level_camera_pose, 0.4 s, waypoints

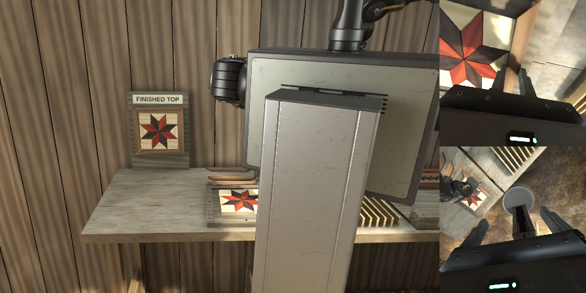R 368 201 924, 0 100 0, 89 0 -47, 110. L 198 607 1088, 0 100 0, 100 0 5, 26. Base. Camera 654, 1 35 94, 100 -2 0
R592550481500600500589500453110 L549652522500600500600500505026 B500500500

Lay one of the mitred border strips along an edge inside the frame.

L549653522500600500600500506036
